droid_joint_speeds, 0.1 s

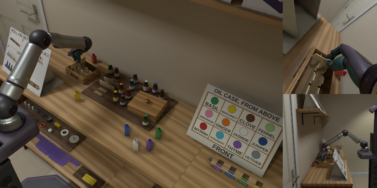R joints -10 58 -6 62 -124 -55 73, 684 204 91, 12 7 -99, 15 98 8, 0, tips 15 39 124, 24 53 125, 6 55 125, -11 43 56, -22 42 51. Torso joints 723. Base. Camera -330 -1042 1207, 60 43 -67, 59 -80 2

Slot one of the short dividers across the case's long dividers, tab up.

[0.01, 0.02, 0.01, 0.05, 0.03, 0.04, -0.07, 1.00, 0.000, 0.000, 0.000, 0.000, 0.000, 0.000, 0.000, 0.000, 0.000, 0.000, 0.000, 0.000, 0.000, 0.000, 0.000, 0.000, 0.000, 0.000, 0.00]
